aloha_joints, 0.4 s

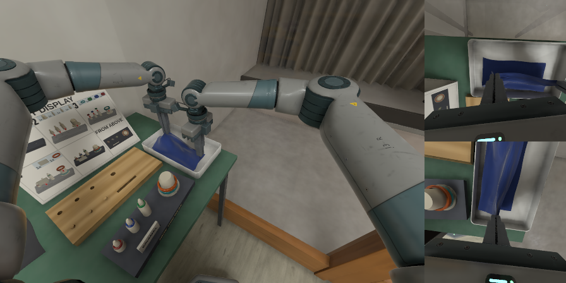R joints 94 1 -98 83 95 -83 16, 582 114 79, 0 0 -100, 91 -41 0, 2. L joints 103 40 -110 85 -80 79 -151, 686 290 96, 1 1 -100, -24 -97 -1, 2. Torso joints 685. Base. Head 7 43. Camera 139 12 565, 72 9 -68, 12 -99 0
[1.792, 0.693, -1.921, 1.491, -1.398, 1.377, -2.634, 0.02, 1.649, 0.015, -1.705, 1.457, 1.660, -1.449, 0.287, 0.02, 0.685, 0.000, 0.000, 0.000, 0.118, 0.749]

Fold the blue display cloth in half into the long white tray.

[1.820, 0.745, -1.917, 1.564, -1.392, 1.403, -2.617, 0.02, 1.664, 0.003, -1.691, 1.483, 1.672, -1.461, 0.324, 0.02, 0.685, 0.000, 0.000, 0.000, 0.117, 0.748]
